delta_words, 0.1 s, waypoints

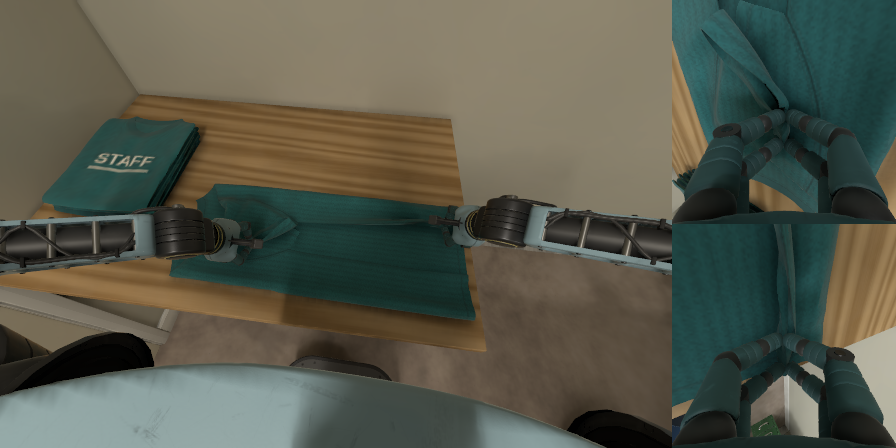R 284 548 332, 6 87 49, 12 -49 86, 0, tips 19 -8 129, 19 7 129, -19 9 130, -19 -7 129. L -220 544 287, 6 91 41, -13 42 -90, 0, tips 18 9 129, 19 -7 128, -19 -9 129, -19 8 129. Base. Head 8 58. Camera 1374, 0 85 53, 100 0 0

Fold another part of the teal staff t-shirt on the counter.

R tipnear 1t500509495i500485492m500482490r500518491 L up 1 near 1 tipnear 1t500491496i500513493m500518491r500483491 B500500500 E501500
